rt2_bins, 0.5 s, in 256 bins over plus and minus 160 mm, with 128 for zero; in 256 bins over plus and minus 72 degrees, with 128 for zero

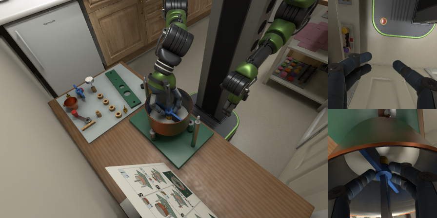R 466 110 919, 11 32 -94, -93 38 2, 23, tips 0 -21 145, 12 19 146, -12 20 146. L 153 221 726, 0 0 -100, -100 1 0, 36, tips 0 27 146, 12 -26 147, -12 -26 147. Base. Camera 725 387 1429, -39 -46 -80, -72 70 -4

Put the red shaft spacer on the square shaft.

0 128 128 128 128 128 128 196 128 126 128 128 130 128 128 129 128 128 128 128 128 128 128 181 128 128 128 128 128 128 128 128 128 128 128 128
